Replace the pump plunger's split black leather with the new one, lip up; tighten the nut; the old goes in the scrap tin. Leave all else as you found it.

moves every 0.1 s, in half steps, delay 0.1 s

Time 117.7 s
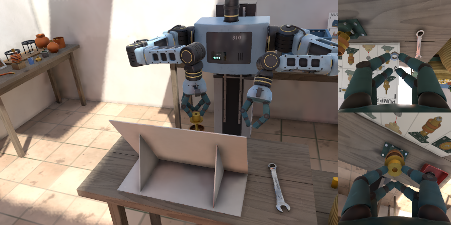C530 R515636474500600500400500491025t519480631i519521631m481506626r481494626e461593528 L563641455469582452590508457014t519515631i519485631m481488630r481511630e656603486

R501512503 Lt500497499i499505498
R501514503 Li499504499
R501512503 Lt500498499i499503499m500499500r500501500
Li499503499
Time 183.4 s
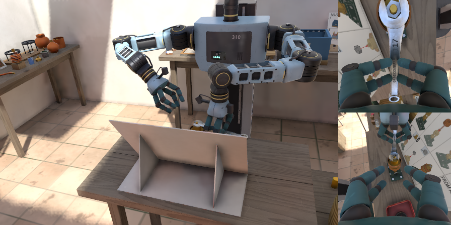C530 R496632483562567458444500417039t519472631i519528631m481527631r481473631e437599578 L534649456499600501561500579008t519512609i519488609m481488609r481512609e609598474

L485498482499530502500
hold
hold
L499498497
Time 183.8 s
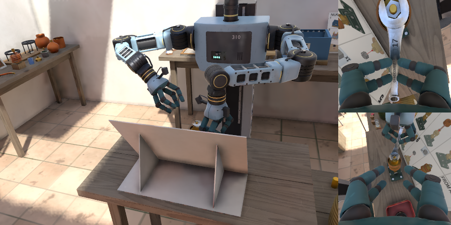C530 R496632483562567458444500417039t519472631i519528631m481527631r481473631e437599578 L531649453499600501573500568008t519512609i519488609m481488609r481512609e605598475

hold
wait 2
L505498503500494500500
L509496505500488500500
L514496504500488500500
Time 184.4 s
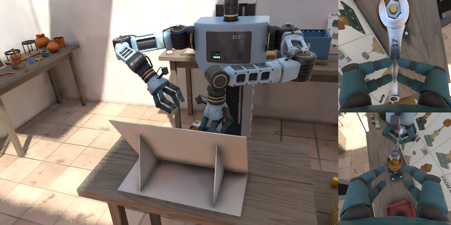C530 R496632483562567458444500417039t519472631i519528631m481527631r481473631e437599578 L531649453499600501573500568008t519512609i519488609m481488609r481512609e605598475

L518498497
L524498491
L528498489500496500500
L532498489500492500500
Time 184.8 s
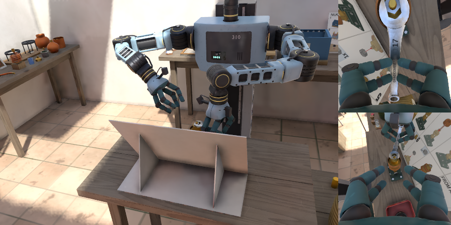C530 R496632483562567458444500417039t519472631i519528631m481527631r481473631e437599578 L533649453499600501571500571008t519512609i519488609m481488609r481512609e607598474

L535496496500488500500
L536496510500474500500
L537496527500462500500
L535498540500454500500
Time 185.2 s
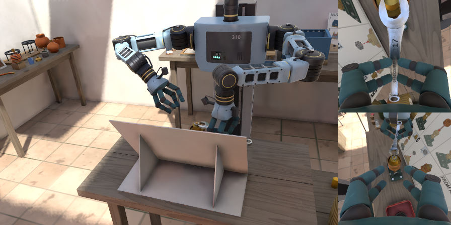C530 R496632482562567458444500417039t519472631i519528631m481527631r481473631e437599578 L538648451499600500566500575008t519512609i519488609m481488609r481512609e612598474

L531498549500450500500
L526498551503448499500
L522498553503448499500
L516498554503448499500
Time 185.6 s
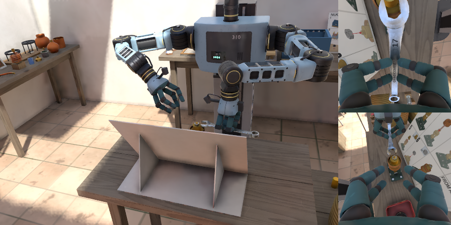C530 R496632483562567458444500417039t519472631i519528631m481527631r481473631e437599578 L543648458499600500545501589008t519512609i519488609m481488609r481512609e619599474

L514498555500448500500
L510498557500448500500
L508498556500448500500
L503500558500448500500
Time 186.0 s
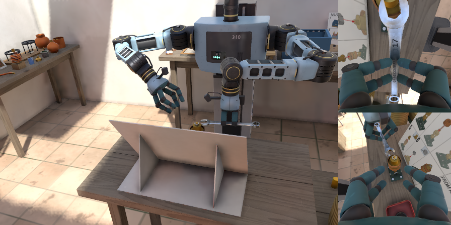C530 R496632483562567458444500417039t519472631i519528631m481527631r481473631e437599578 L545648466499600499517501599008t519512609i519488609m481488609r481512609e622599474

L498500557502448501500
L492498556503448499500
L491498553503450499500
L493498538500464500500
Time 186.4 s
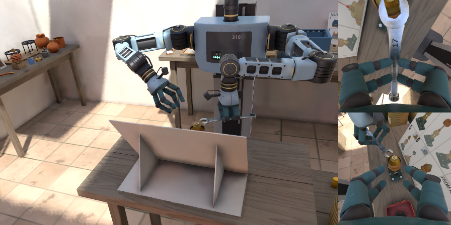C530 R496632483562567458444500417039t519472631i519528631m481527631r481473631e437599578 L545648475499600499488501599008t519512609i519488609m481488609r481512609e622600474

L497498521500480500500
hold
hold
hold
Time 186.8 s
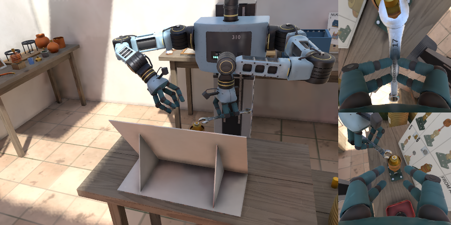C530 R496632483562567458444500417039t519472631i519528631m481527631r481473631e437599578 L543648480499600499473500596008t519512609i519488609m481488609r481512609e620601474

hold
L495500497
L488502493500502500500
L486502492
L486500492
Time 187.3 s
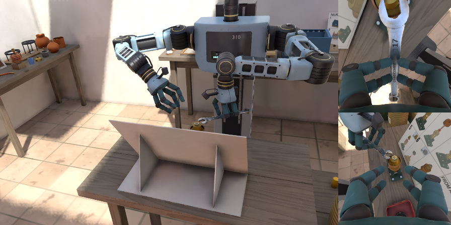C530 R496632483562567458444500417039t519472631i519528631m481527631r481473631e437599578 L542648479499600500473500596008t519512609i519488609m481488609r481512609e619601474

L488498493
L490498494
L493498496
hold
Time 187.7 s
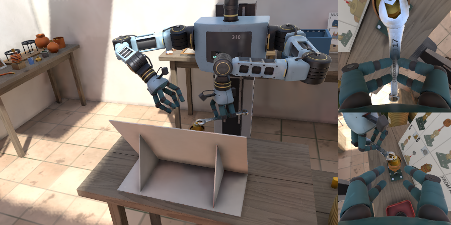C530 R496632483562567458444500417039t519472631i519528631m481527631r481473631e437599578 L540649478499600500473500596008t519512609i519488609m481488609r481512609e616601474

Lt500492494m500510493
hold
hold
L498498499
L495498497
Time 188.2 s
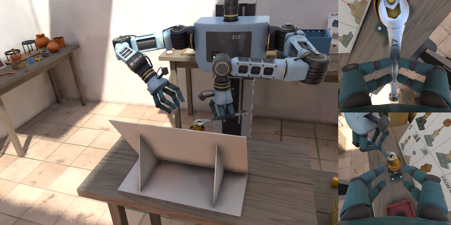C530 R496632483562567458444500417039t519472631i519528631m481527631r481473631e437599578 L539649477499600500473500596008t519512609i519488609m481488609r481512609e616601474

L491498495
L490498494
hold
hold
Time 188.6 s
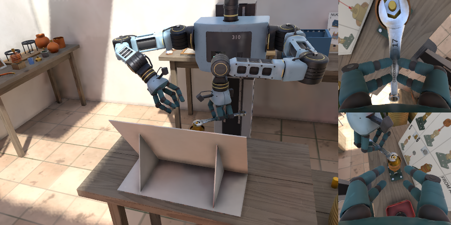C530 R496632483562567458444500417039t519472631i519528631m481527631r481473631e437599578 L538649476499600500474500596008t519512609i519488609m481488609r481512609e615600474

hold
hold
L505498491499514502500
L507498481500526500500
L508498472500538500500
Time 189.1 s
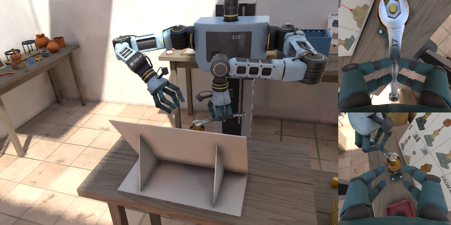C530 R496632483562567458444500417039t519472631i519528631m481527631r481473631e437599578 L537649475499600500477500597008t519512609i519488609m481488609r481512609e614600474

L506498466500542500500
L506498464500544500500
L503498464499544502500
L501498463499544502500
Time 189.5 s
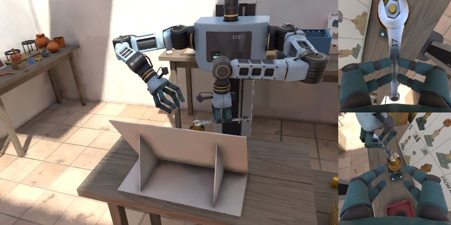C530 R496632483562567458444500417039t519472631i519528631m481527631r481473631e437599578 L538649470499600500499500600008t519512609i519488609m481489609r481512609e615600474

L498498464499544502500
L496498465500546500500
L493498465500544500500
L493498470499538502500
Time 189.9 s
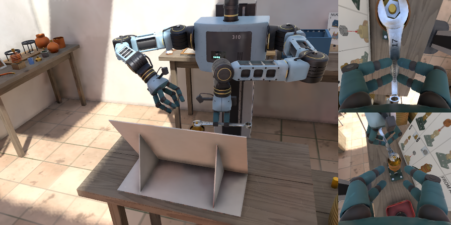C530 R496632483562567458444500417039t519472631i519528631m481527631r481473631e437599578 L538649465499600501523500597008t519512609i519488609m481489609r481512609e614599474

L493498477499528502500
L495498485499518502500
L498498492
hold
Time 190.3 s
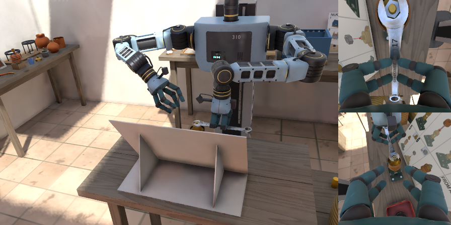C530 R496632483562567458444500417039t519472631i519528631m481527631r481473631e437599578 L537649462499600501537500593008t519512609i519488609m481489609r481512609e613599474

hold
hold
L502498504500492500500
L505498510500486500500
L511498509500486500500
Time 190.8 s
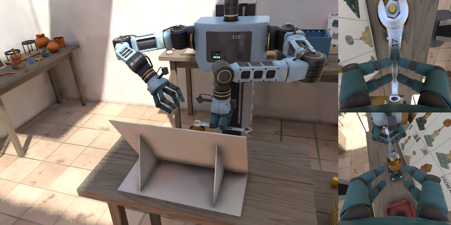C530 R496632483562567458444500417039t519472631i519528631m481527631r481473631e437599578 L537649462499600500537500593008t519512609i519488609m481489609r481512609e613599474

L516498508
L526498504
L537496501
L558492497
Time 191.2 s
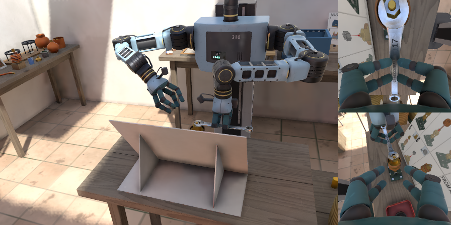C530 R496632483562567458444500417039t519472631i519528631m481527631r481473631e437599578 L539649463499600500532500595008t519512609i519488609m481489609r481512609e615599474

L575488496500498500500
L579490496500488500500
L574492498500476500500
L559496498500464500500
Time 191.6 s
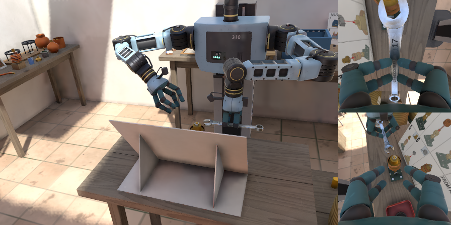C530 R496632482562567458444500417039t519472631i519528631m481527631r481473631e437599578 L549648462499600500531500595008t519512609i519488609m481489609r481512609e625599474

L546498497501456498500
L539500498501452498500
L536500498501452498500
L539500498501452498500
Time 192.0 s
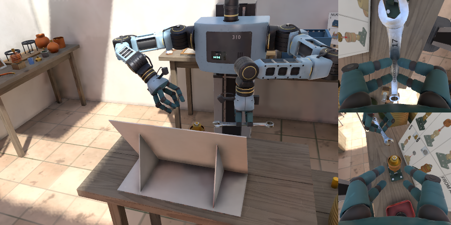C530 R496632483562567458444500417039t519472631i519528631m481527631r481473631e437599578 L557647461499600500509500600008t519512609i519488609m481489609r481512609e632599476

L539502498501452498500
L539502498501450498500
L539502498501450498500
L537502497500450500500
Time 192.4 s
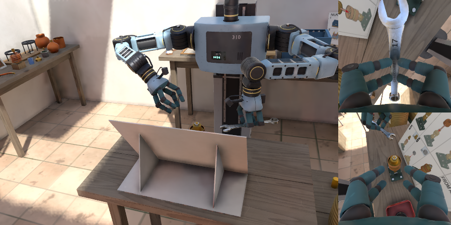C530 R496632483562567458444500417039t519472631i519528631m481527631r481473631e437599578 L563648461500600500482500598008t519512609i519488609m481489609r481512609e637599477

L536504494500450500500
L533504492500452500500
L530504490501452498500
L527506486499452497500
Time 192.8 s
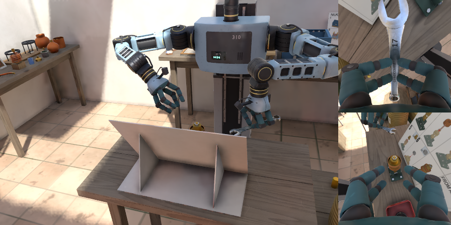C530 R496632483562567458444500417039t519472631i519528631m481527631r481473631e437599578 L568649460500600500456500590008t519512609i519488609m481489609r481512609e642600479

L526508481498450499500
L529514464498450499500
L531520444500450500500
L526528422500452500500
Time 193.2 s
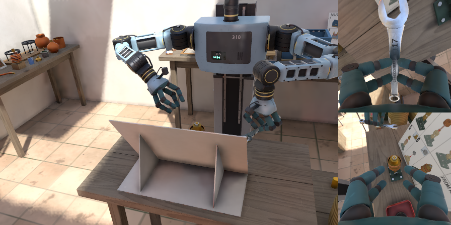C530 R496632483562567458444500417039t519472631i519528631m481527631r481473631e437599578 L572650456500600500433500575008t519512609i519488609m481489609r481512609e645600480

L517534405500452500500
L510536394498452499500
L506538389498450499500
L505540391497450501500
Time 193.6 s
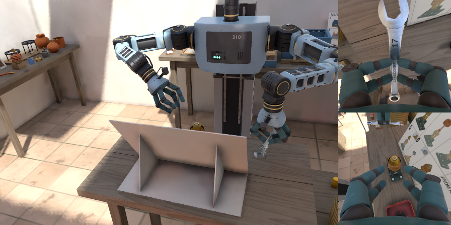C530 R496632482562567458444500417039t519472631i519528631m481527631r481473631e437599578 L576655442500600501416500554008t519512609i519488609m481489609r481512609e642602479

L503544394497452501500
L504556404496454500500
L503570418496458500500
L502580443496468500500
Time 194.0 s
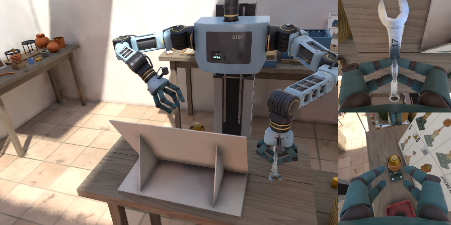C530 R496632482562567458444500417039t519472631i519528631m481527631r481473631e437599578 L576663425500600502404499530008t519512609i519488609m481489609r481512609e633604476

L503584464496478500500
L501574482496486500500
L501558494
L500540500497496501500
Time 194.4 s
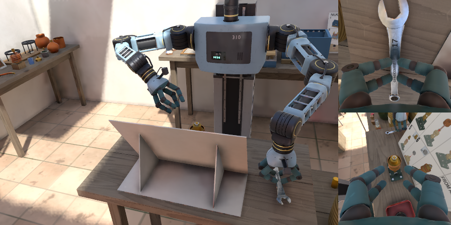C530 R496632482562567458444500417039t519472631i519528631m481527631r481473631e437599578 L577675417500600501401500514008t519512609i519488609m481489609r481512609e624609476

L502528501
L501516503497498501500
hold
L501502503
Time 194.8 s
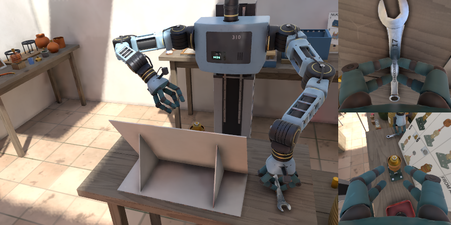C530 R496632482562567458444500417039t519472631i519528631m481527631r481473631e437599578 L577681417500600500401500512008t519512609i519488609m481489609r481512609e623612476

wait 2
Lt500496497i500506496m500505496r500494496
Lt500500501i500500501m500500501r500500501
Lt500502500i500498500m500498500r500502500
Lt500505500i500495500m500495500r500505500
Lt500511500i500488500m500488500r500512500
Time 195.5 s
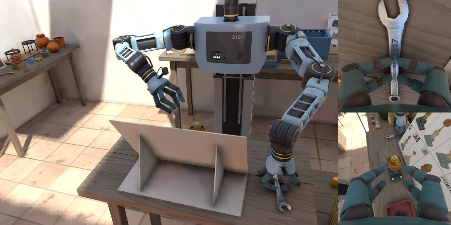C530 R496632483562567458444500417039t519472631i519528631m481527631r481473631e437599578 L577681417500600500401500512008t519512609i519488609m481488609r481512609e623612476

Lt500509500i500489500m500488500r500511500
Li500493500m500493500r500507500
Li500498500
R494500506502508501500 L502492501
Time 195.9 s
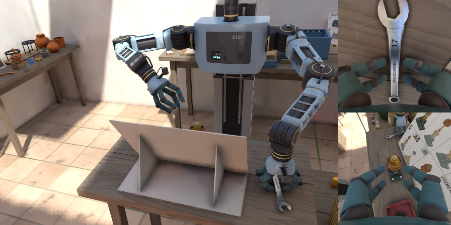C530 R496632482562567458444500417039t519472631i519528631m481527631r481473631e437599578 L576682417500600500401500512029t519523609i519477609m481477609r481523609e623612476

R479500511505520503500 L502480501
R465502519508530507500 L502460504
R456502522509538508500 L503440507
R455502524511540509500 L504426512496502502500
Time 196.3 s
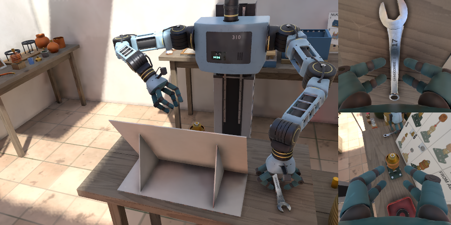C530 R493632483557569455437501422039t519472631i519528631m481527631r481473631e437598581 L576679417500600500401500512030t519523609i519477609m481477609r481523609e624611476

R453502523511542509500 L506420518488506504500
R454502521511542509500 L510422522480512506500
R454502521511542509500 L512426526472516508500
R456502522512542507500 L512430531466520510500
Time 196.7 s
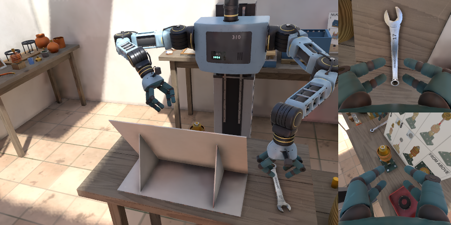C530 R485633487543574448421502438039t519472631i519528631m481527631r481473631e437595588 L577668419498600494401499515030t519523609i519477609m481477609r481523609e632606476

R454502521511542509500 L514432534463520511500
R454502521511542509500 L512434538463520511500
R454502521511542509500 L514434539463522511500
R461502518509536508500 L514434539463522511500
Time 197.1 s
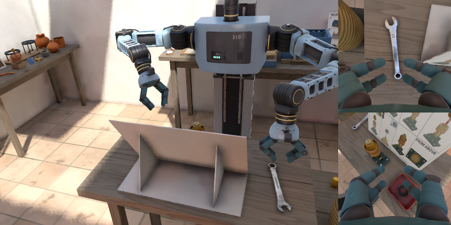C530 R477634490527579445409501458039t519472631i519528631m481527631r481473631e438594593 L579656423492596475403498525030t519523609i519477609m481477609r481523609e646603481

L514434539463522511500
R489500507 L511446532469518509500
L507464523
hold
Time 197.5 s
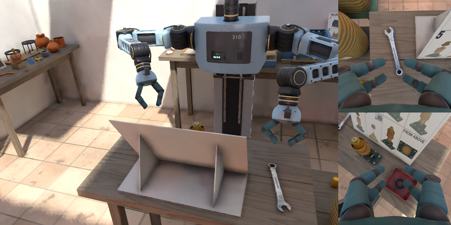C530 R472634492516582444404500472039t519472631i519528631m481527631r481473631e438594595 L581646428483589457407500537030t519523609i519477609m481477609r481523609e658600487

hold
hold
hold
hold
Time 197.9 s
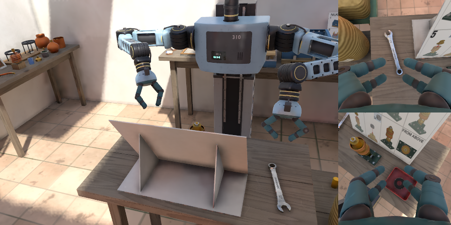C530 R472634492515582445404500473039t519472631i519528631m481527631r481473631e438594595 L581644429481587454408500539030t519523609i519477609m481477609r481523609e660600489

hold
hold
hold
L499500502
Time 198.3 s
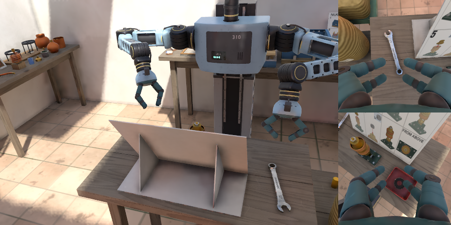C530 R472634492515582445404500473039t519472631i519528631m481527631r481473631e438594595 L581644430481587454408500539030t519523609i519477609m481477609r481523609e660600489

hold
hold
